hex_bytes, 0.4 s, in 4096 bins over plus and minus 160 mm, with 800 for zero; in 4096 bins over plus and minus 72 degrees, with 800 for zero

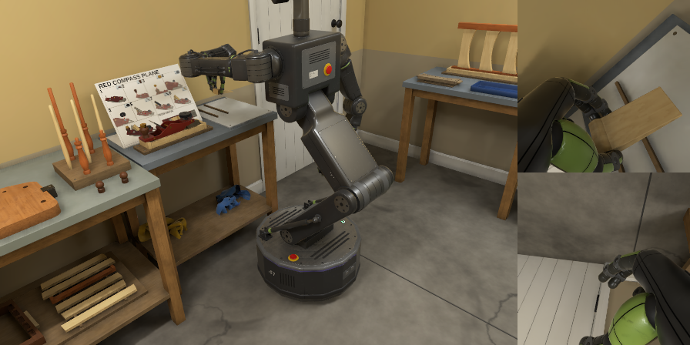R 302 1009 1934, -12 -4 99, -20 98 2, 70, tips 15 5 124, 24 89 125, 6 90 126, -10 40 66, -22 39 60. L -246 564 1937, -8 99 -8, 68 0 -73, 37, tips 15 -20 124, 24 -73 125, 6 -73 125, -10 -42 56, -22 -42 51. Base. Camera 1443, -3 48 88, 100 7 0

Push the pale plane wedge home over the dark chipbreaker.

7FC7FC7FC8008008004678008008008008008008008008008008008008008008002F4A046E680A6E47C9C558007E57F380080D80080780F7FD800800800800800800800800800
